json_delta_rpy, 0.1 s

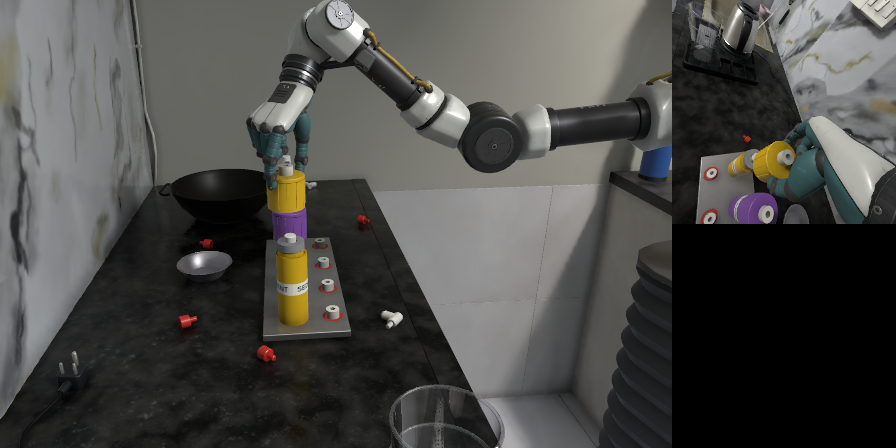R 655 -346 254, 1 -1 -100, 79 62 0, 34, tips 16 15 124, 15 82 125, 7 45 63, -10 43 56, -22 42 51. Base. Camera 866 449 503, -32 -87 -37, -94 35 0

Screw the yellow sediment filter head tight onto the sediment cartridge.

{"arm": {"position": {"x": 0.4, "y": -0.5, "z": -0.3}, "grip": 0.19}, "base": {"forward": 3.1, "left": 12.3, "turn_left": -0.7}}
